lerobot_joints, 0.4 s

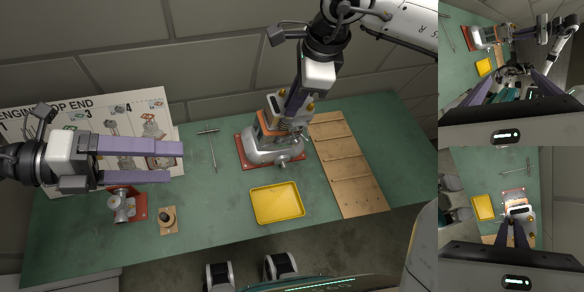R joints 116 19 -100 78 -65 95 -17, 492 -81 276, -1 0 -100, 96 -27 -1, 14. L joints 106 87 -97 112 -21 70 -162, 360 201 335, 0 -94 -34, 1 -34 94, 110. Torso joints 328. Base. Camera 204 136 708, 44 -7 -90, -14 -99 1
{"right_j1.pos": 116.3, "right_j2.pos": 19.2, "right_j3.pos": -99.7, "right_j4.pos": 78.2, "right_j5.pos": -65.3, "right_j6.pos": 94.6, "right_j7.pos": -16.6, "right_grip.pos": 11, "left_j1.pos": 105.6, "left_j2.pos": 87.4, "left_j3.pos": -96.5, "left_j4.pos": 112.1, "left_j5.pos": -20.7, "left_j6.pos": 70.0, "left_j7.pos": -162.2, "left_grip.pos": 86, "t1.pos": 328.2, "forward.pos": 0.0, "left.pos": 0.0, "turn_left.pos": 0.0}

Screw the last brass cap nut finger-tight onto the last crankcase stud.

{"right_j1.pos": 120.4, "right_j2.pos": 18.5, "right_j3.pos": -106.1, "right_j4.pos": 78.1, "right_j5.pos": -60.4, "right_j6.pos": 90.9, "right_j7.pos": 31.1, "right_grip.pos": 0, "left_j1.pos": 105.6, "left_j2.pos": 87.4, "left_j3.pos": -96.6, "left_j4.pos": 112.1, "left_j5.pos": -20.7, "left_j6.pos": 70.0, "left_j7.pos": -162.2, "left_grip.pos": 86, "t1.pos": 328.4, "forward.pos": -0.1, "left.pos": 0.0, "turn_left.pos": 0.0}
